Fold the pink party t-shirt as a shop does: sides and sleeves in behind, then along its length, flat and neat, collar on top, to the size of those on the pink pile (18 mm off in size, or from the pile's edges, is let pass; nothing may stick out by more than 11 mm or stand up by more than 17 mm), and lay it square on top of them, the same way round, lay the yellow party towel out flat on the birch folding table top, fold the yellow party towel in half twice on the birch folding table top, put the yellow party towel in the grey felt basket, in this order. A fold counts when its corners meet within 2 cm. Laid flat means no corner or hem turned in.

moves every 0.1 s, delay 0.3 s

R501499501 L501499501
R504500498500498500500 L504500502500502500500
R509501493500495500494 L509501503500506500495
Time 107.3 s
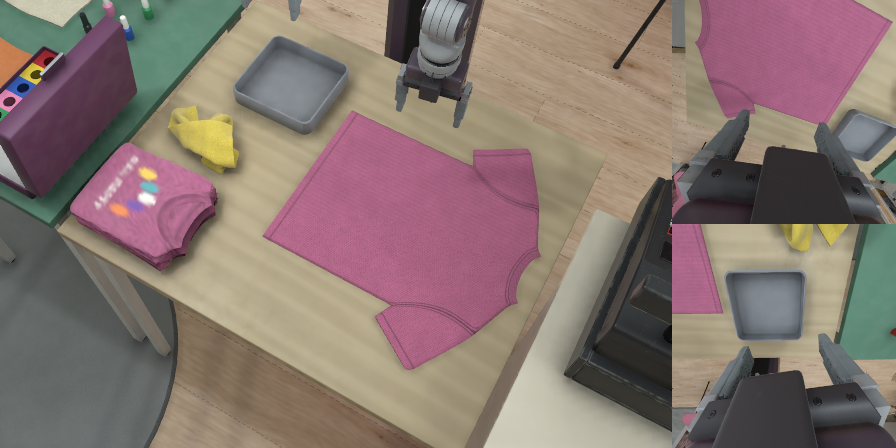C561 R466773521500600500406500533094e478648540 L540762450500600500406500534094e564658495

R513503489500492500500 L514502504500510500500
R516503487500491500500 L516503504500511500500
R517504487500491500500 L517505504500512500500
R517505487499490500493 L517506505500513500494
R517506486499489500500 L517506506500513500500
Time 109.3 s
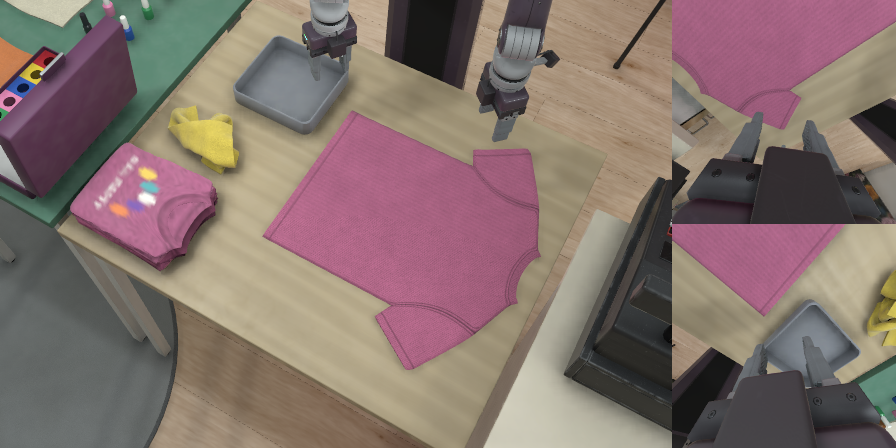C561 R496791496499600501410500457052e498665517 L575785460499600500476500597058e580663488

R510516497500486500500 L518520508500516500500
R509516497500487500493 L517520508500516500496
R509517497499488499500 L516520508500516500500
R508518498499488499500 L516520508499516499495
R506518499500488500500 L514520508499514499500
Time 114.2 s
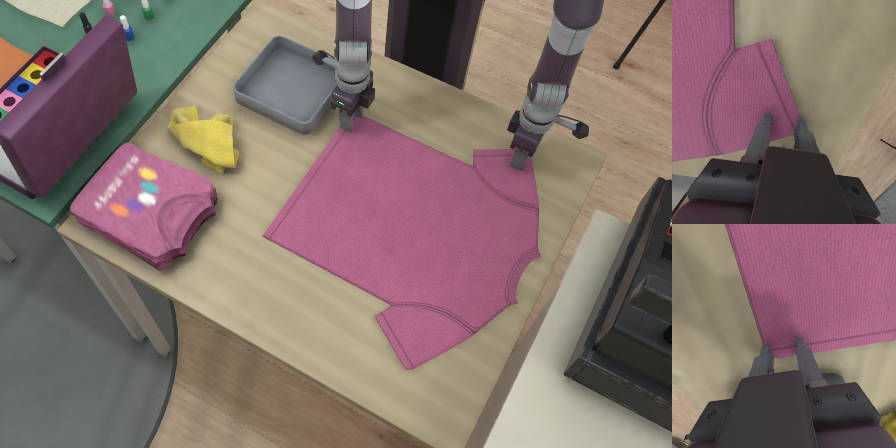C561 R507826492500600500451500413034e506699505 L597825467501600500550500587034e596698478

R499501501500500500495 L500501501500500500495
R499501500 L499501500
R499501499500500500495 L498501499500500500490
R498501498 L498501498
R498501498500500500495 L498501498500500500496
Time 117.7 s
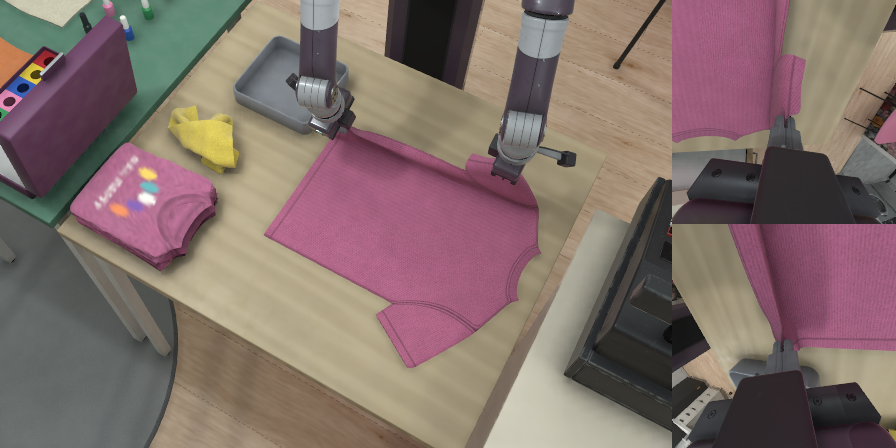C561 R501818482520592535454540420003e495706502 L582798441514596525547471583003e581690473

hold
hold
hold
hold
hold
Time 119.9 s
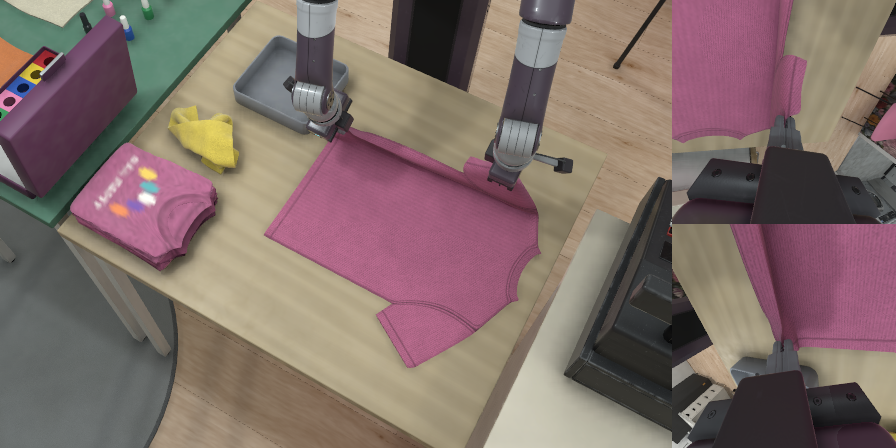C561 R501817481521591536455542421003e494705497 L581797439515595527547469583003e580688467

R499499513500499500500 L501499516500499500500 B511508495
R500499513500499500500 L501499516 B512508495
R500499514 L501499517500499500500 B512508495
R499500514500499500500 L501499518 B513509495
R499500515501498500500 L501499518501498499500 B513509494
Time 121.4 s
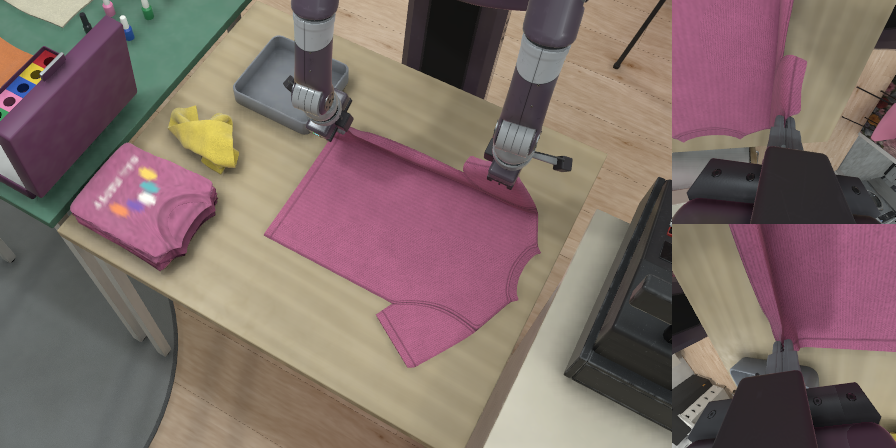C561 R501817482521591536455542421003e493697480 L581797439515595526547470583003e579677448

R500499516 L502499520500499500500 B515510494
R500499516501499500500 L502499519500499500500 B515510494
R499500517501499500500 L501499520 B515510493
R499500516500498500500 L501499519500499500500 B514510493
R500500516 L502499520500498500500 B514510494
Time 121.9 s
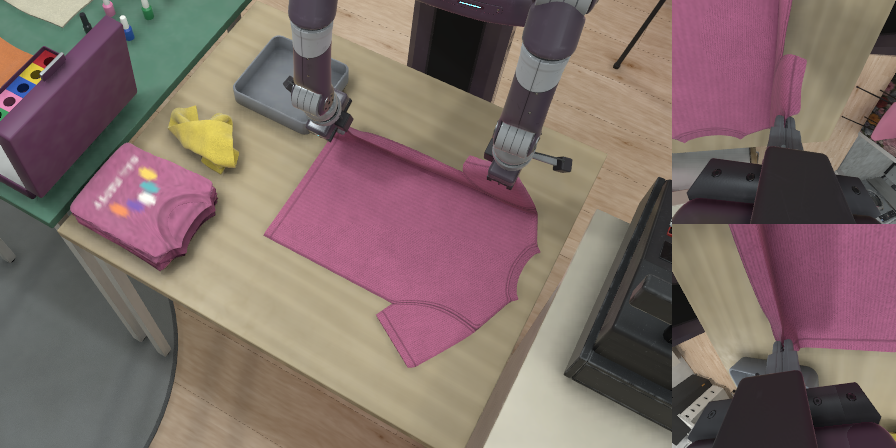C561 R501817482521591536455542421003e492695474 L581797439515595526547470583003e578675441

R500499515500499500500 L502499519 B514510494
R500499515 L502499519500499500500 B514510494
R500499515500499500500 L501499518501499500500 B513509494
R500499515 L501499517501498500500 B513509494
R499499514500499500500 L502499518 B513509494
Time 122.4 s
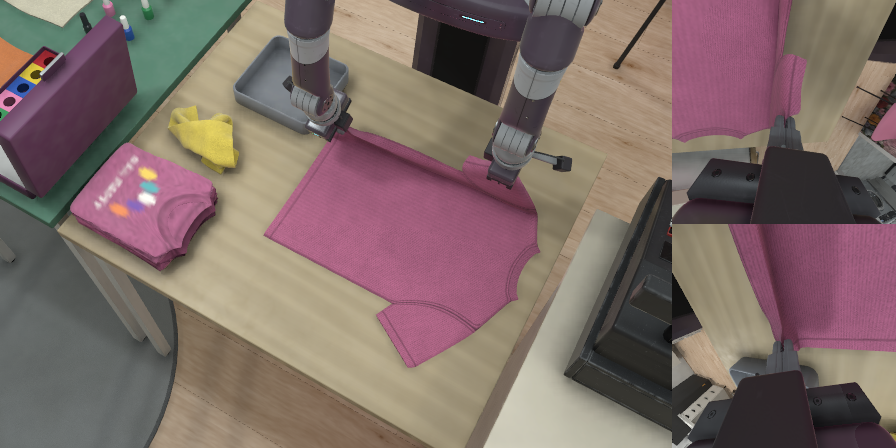C561 R501817482521591536455542421003e491695468 L581797439515595526547470583003e576673434

R500500514 L502499517500499500500 B513509495
R500500513500498500500 L502499515 B512508495
R500500513 L501499515500499500500 B511508495
R500499512 L501499515 B510508495
R500499512 L501499515500499500500 B510507495
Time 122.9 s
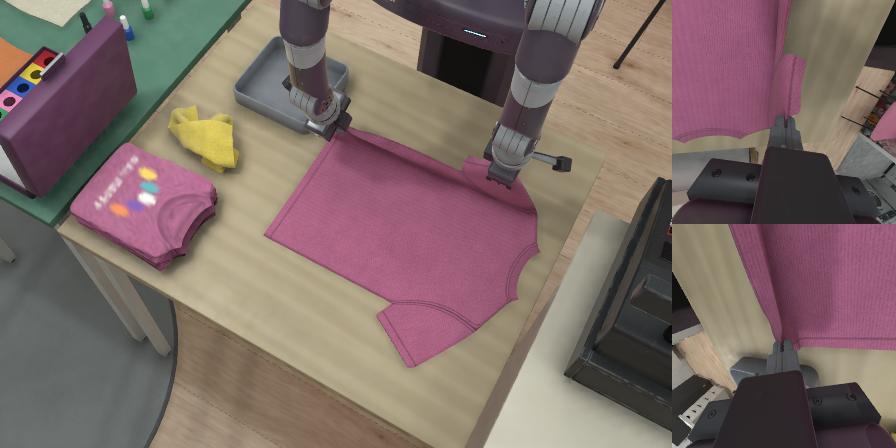C561 R501817482522591536454542422003e489694463 L581797439515595527547469583003e574673427

R500499510500499501500 L502499514 B510506496
R500500510 L501499512500499500500 B509506496
R500500510501499500500 L501499511 B509506496
R500499509 L502500511500499500500 B508506497
R500499508500499500500 L502500510 B507505497
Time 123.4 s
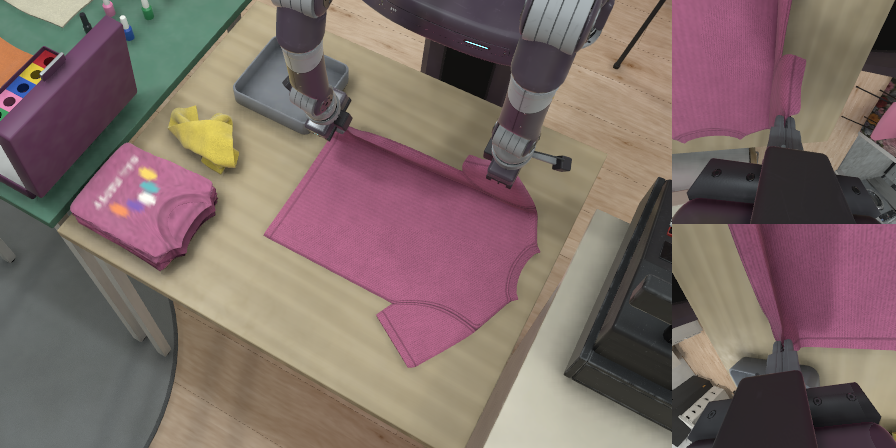C561 R501817482522591536454542421003e487694459 L581797439515595527547469583003e571673422

R500499507 L501499509 B506505497
R500500508 L501499509 B506504497
R500500507 L501499507 B505503498
R501499505 L501499506500499500500 B504503498
R500499504 L501499505 B504503498
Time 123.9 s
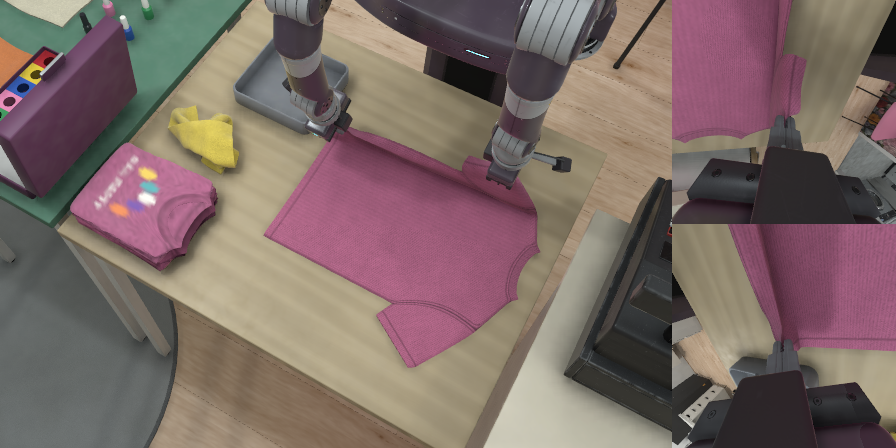C561 R501817482521591536455542421003e486695455 L581797439515595526547469583003e569673419

R500499503 L502500504
R500500503 L501500503 B502501500
R500500502500499500500 L500499503
Re497501492 Le495501493
R501499501 Le498501494
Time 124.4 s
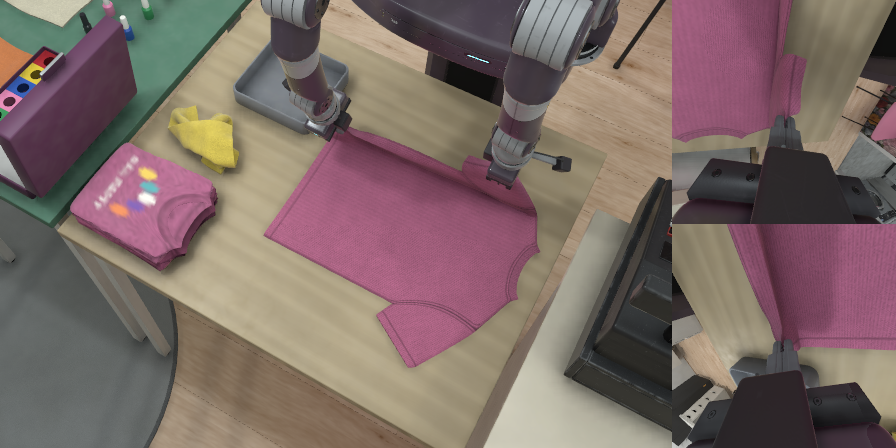C561 R501817482522591536454542422003e485695454 L581797439515595526547469583003e568673416

hold
hold
hold
hold
hold
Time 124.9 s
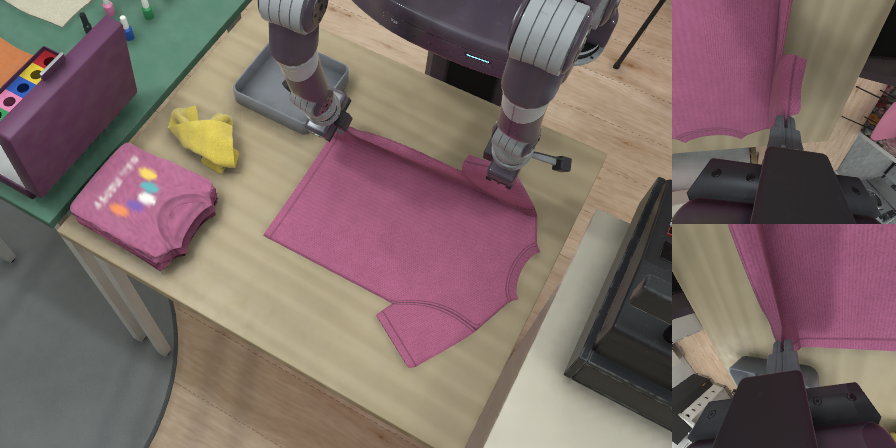C561 R501817482521591536455542421003e484695452 L581797439515595527547469583003e567674415

hold
R499499498502500499500 L496500493502500499500
R498499495503500498500 L491500485504500498500
R496499493505500497500 L488502479505500497500
R496499493505500497500 L487503477505500497500
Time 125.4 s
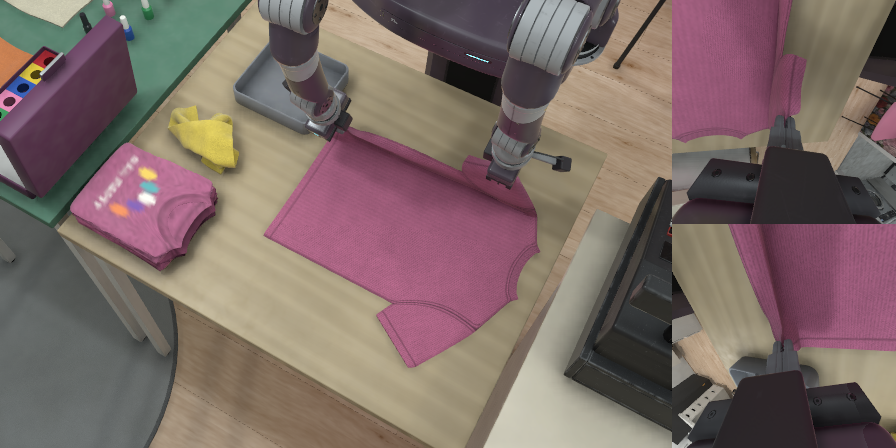C561 R501817482522591536455542421003e484695452 L581797439515595527547469583003e567674415

R496499494506499497500 L487504477506500497500
R496499493506499497500 L486506477507500496500
R496500493507500497500 L486509476506500496500
R496501493507500496500 L486512476505500497500
R496502493507500496500 L487517476505500497500
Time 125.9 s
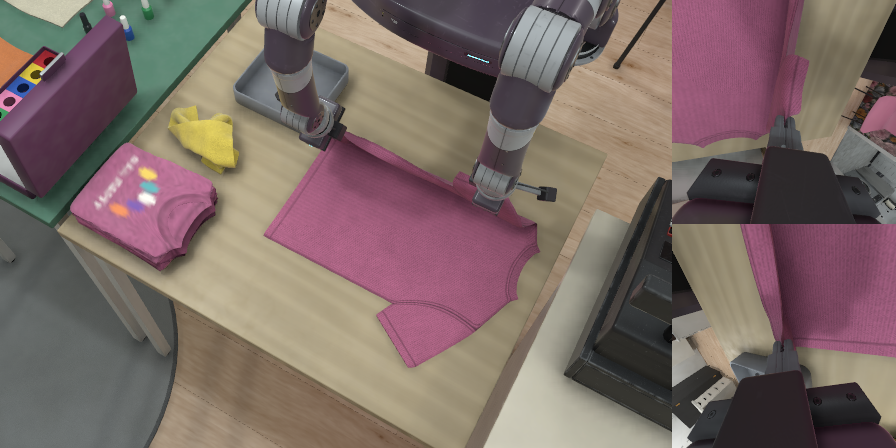C561 R499817478526586545458552425003e483697451 L574798427521591536545458579003e565676410

R497504494507500496500 L488522478504500498500
R498505495506500496500 L490525482504500498500
R498505496506500496500 L492525485503500498500
R498505497505500497500 L493524489502500498500
R498506498504500498500 L495522492502500499500
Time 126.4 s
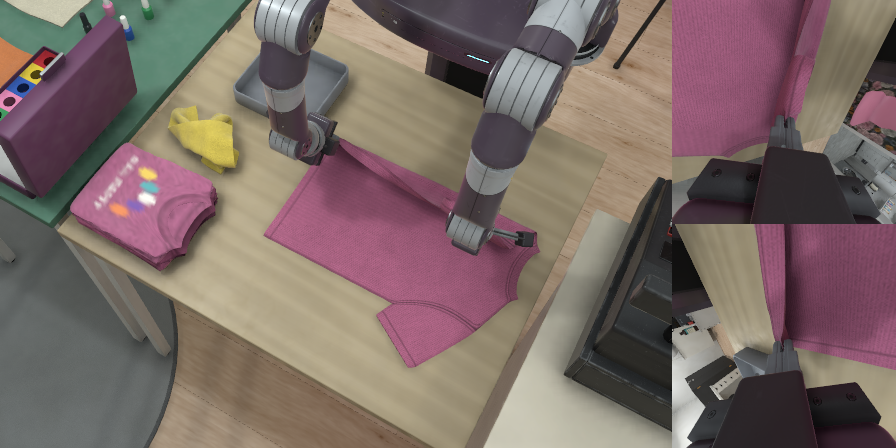C561 R497819474531577555462563433003e482703449 L567807415526585545542448574003e562689405

R499506499503500498500 L497519495
R500505499 L498516497501500500500
R500503499501500499500 L499510499
hold
hold
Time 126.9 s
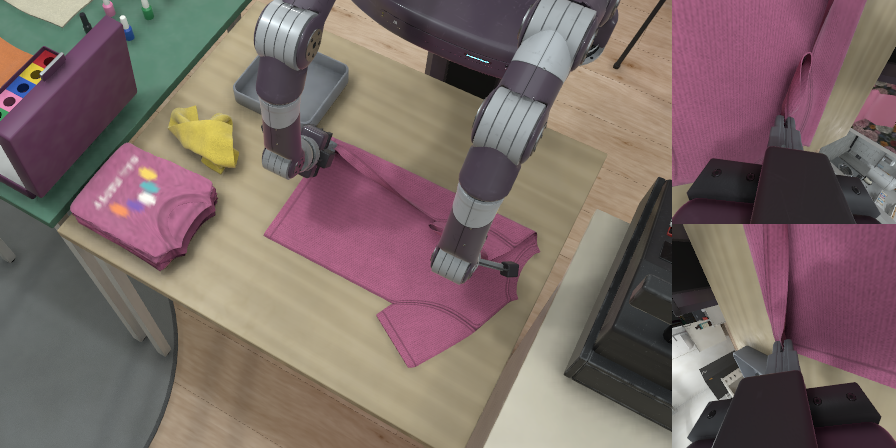C561 R496822473535571561465570438003e482711449 L564819410528582550541443571003e560706402

hold
hold
hold
R501499501
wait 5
R501500501500500500514 L501499501500499499514
R500500501500500500507 L501499500500499499506
R500499501
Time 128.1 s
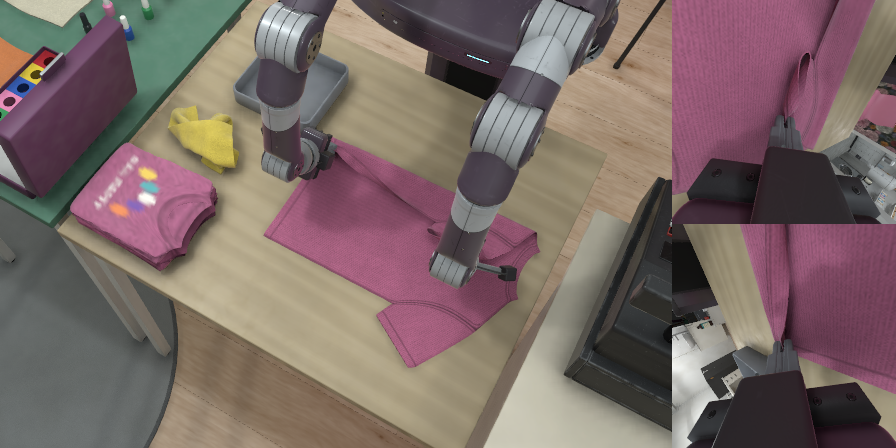C561 R496822472535571561465571438003e482713448 L564821409528582550541443571003e560709402

R500499500500500501497
R499499498 L499499499
R498499496500499500505 L498499496
R497499495 L497499494
R496499494 L496499494
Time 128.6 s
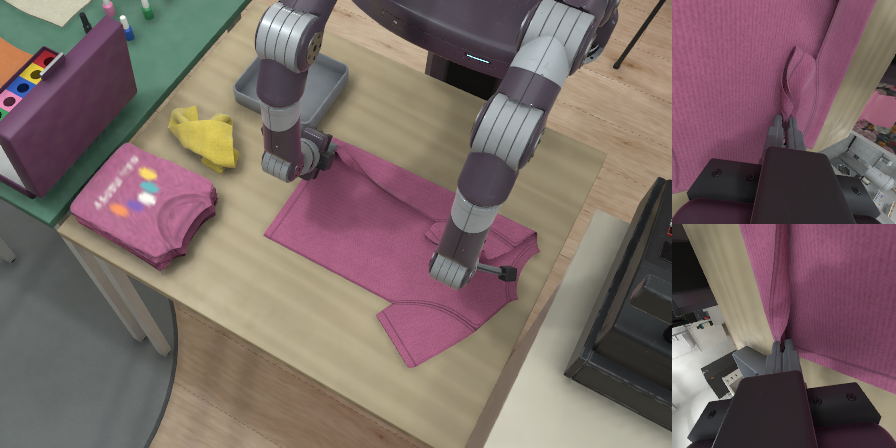C561 R496822472535571562465571439005e482713448 L564821409528582550540442571008e560709402

R496500493 L496499493
R496500494 L496499494
R498499497
hold
hold
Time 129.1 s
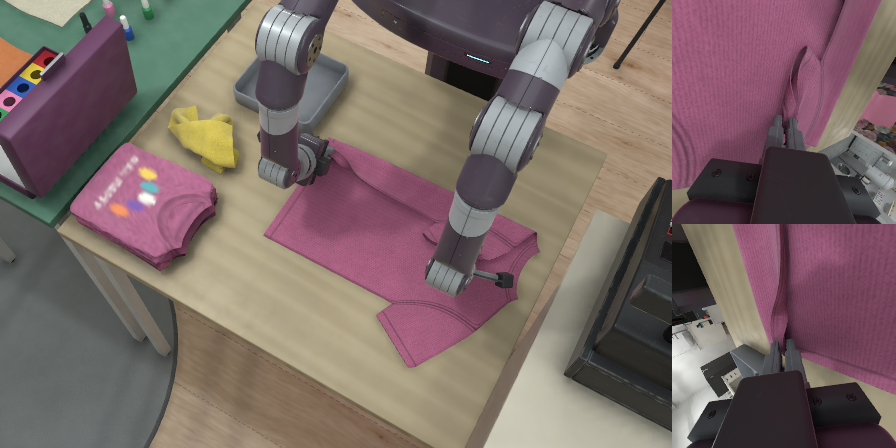C561 R494823469534571562466571438009e482713448 L562820406529582550540442571008e560710402

hold
hold
hold
L501500500
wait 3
R502500504494501503500 L501499502497500502500
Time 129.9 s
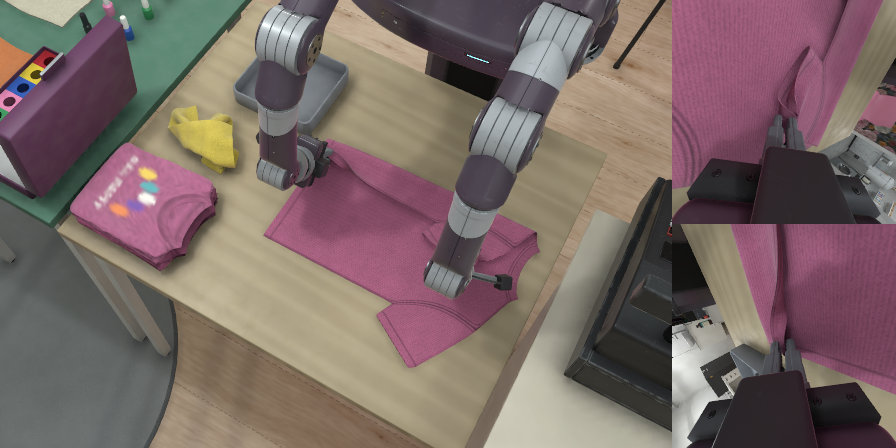C561 R493822468534571562466571438009e482714448 L562821405528582550540442571008e560711402

R504499507489501506500 L501498503493500504509
R504498509487500508500 L501497504491500506500
R504498508486500508509 L501497504490500506513
R503499505486500508500 L502498503488500507500
R502499503486500508523 L501498502487501508514
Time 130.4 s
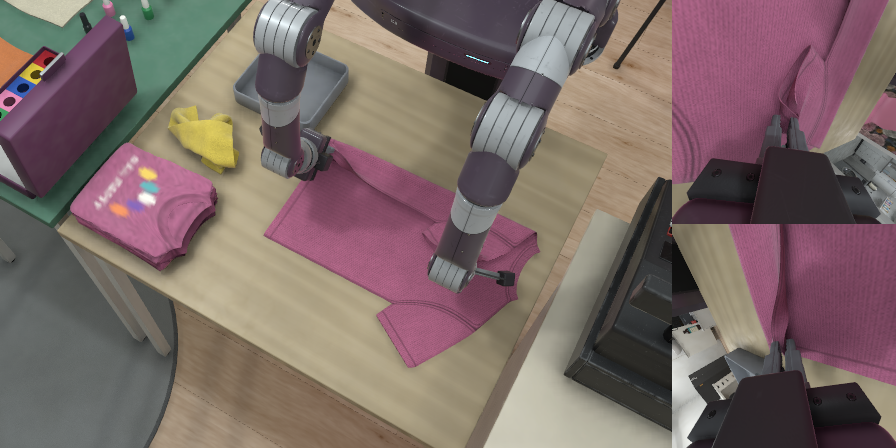C561 R494822470531578554461562432009e482709449 L562821405525586545542448575017e560708402

R501499502484500509500 L501498502486500508500
R501499501483500509514 L500498502485500508512
R500499500484500508500 L500497502486500508500
R499499499487500508500 L500497501489500507500
R500499500489500507500 L501498501491500505500
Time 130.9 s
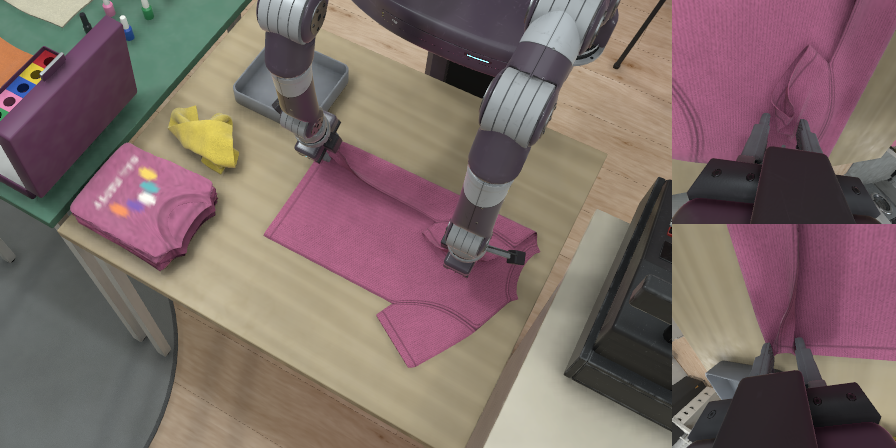C561 R495822471518593531454536419045e484699450 L562820406513596524547472584051e561697404

R501499502493500504500 L501499501494500503500
R501499503e507499516 L500499500
Re503500508
Re504501509
Re507501514
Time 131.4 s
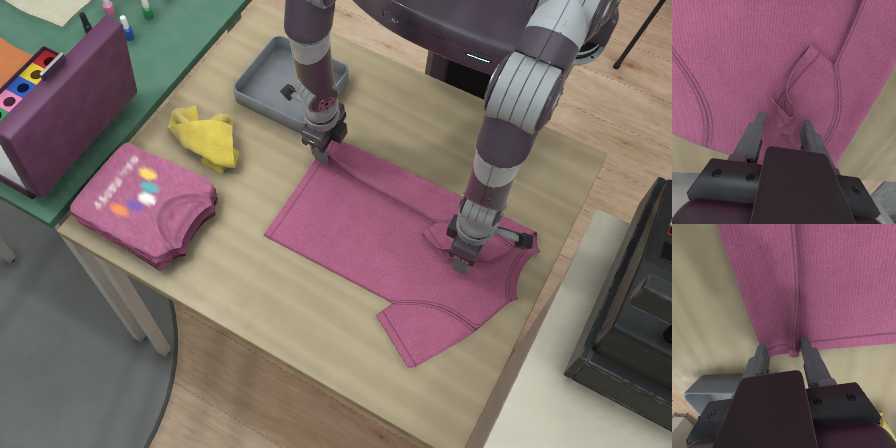C561 R495822471507599512451514414046e491694464 L562819407504600508549491587051e562693406

Re511502522
R500499502499500501514e515502530 L501499501499500501509
R500500501494500504500 L501498501496500502500
R497500500489500508500 L500498500493500504500
R499499501489500507500e517499533 L500498502494500504500
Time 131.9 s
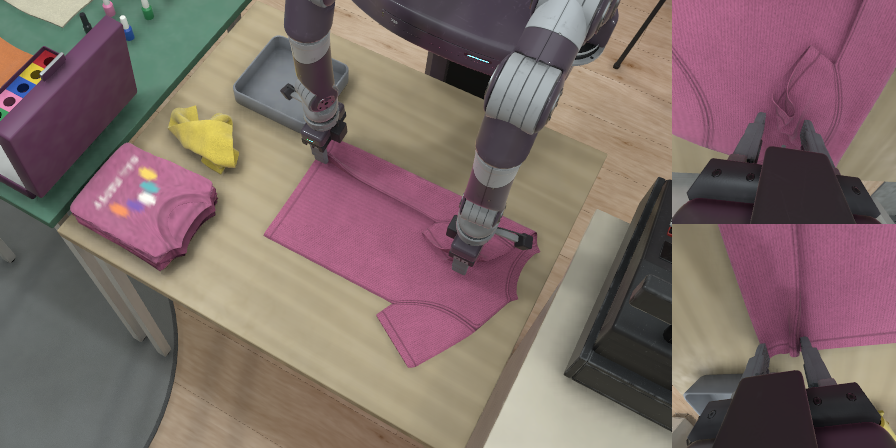C561 R495822471507599512451514414046e491694465 L562819406504600508549491587051e563693406

Re506499511
hold
R500500499
hold
hold
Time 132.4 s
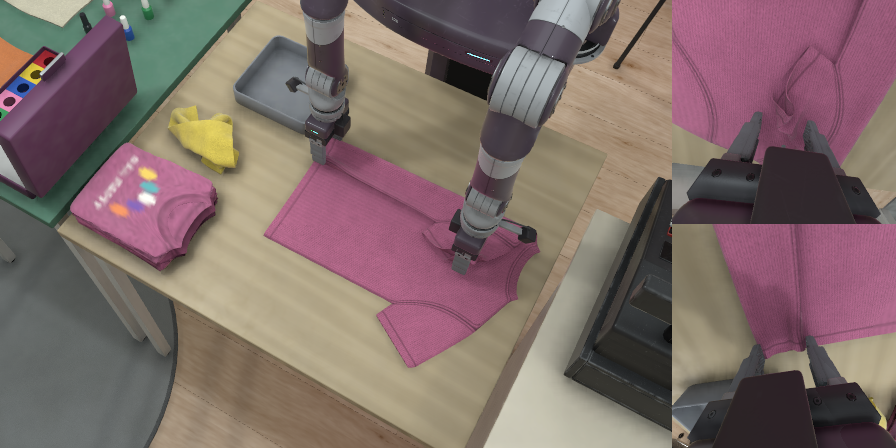C561 R495822471499600500451499413060e497694476 L562819407500600500549500587060e563692407

hold
hold
R499501499e497501496 L500503500
R498502496e495503492 L499508499
R497503495 L499509498
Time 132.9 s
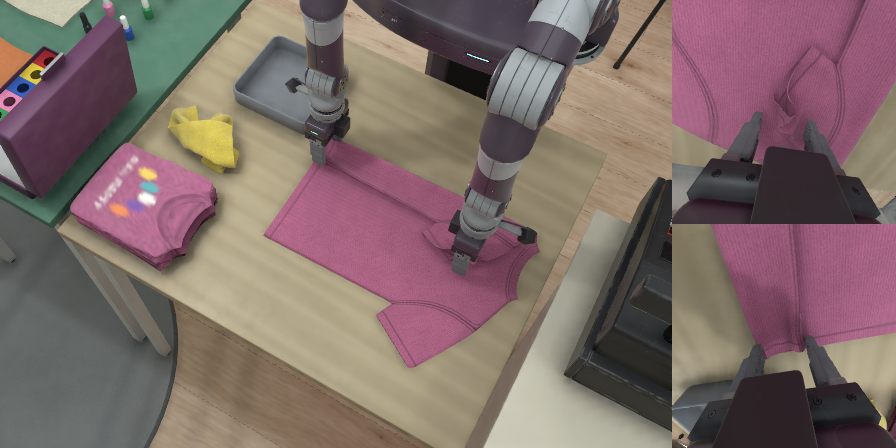C561 R495822471500600500451500413060e498694476 L562819406500600500549500587060e563692407

R497503495 L499506497
R497502494 L498503497499499500500
R497501494 L498501496
R496500493 L497500495
R495500493 L496499493
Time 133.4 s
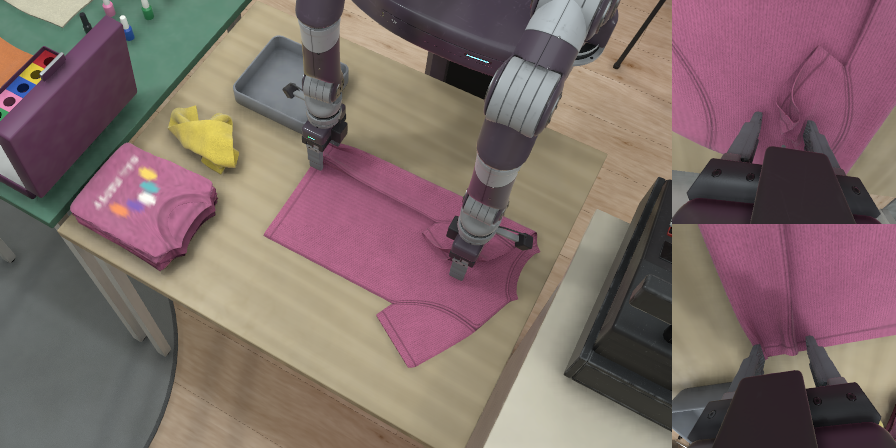C561 R493823468500600500451500413060e496695474 L562823405500600500549500587060e563695406

R495500492 L495499492
R495500492e495501491 L495499491
R495499491e495500490 L495500491
R495500491e494501490 L494500489
R495500491e495501490 L493499488
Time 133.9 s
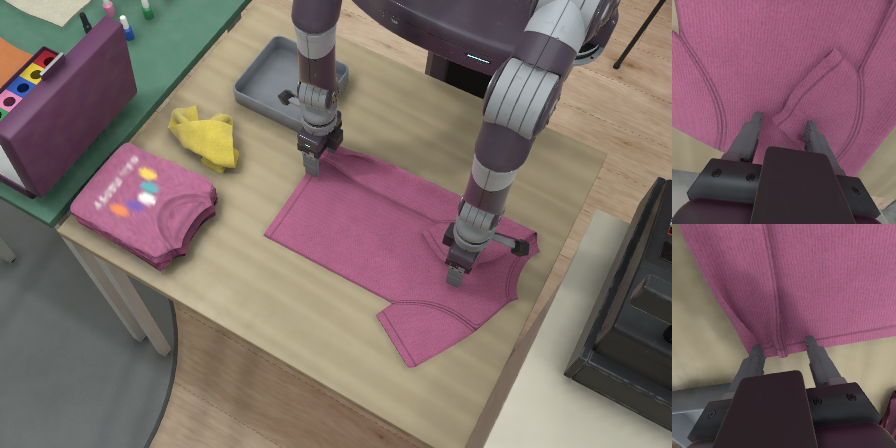C561 R491824464500600500451500413060e495696472 L559823401500600500549500587060e563696406

R494500490e494501490 L492499487
R494499490e494500490 L492499487
R494499489e494500489 L491499485
R494499489e493500488 L491499484
R493499489e493501488 L491500484
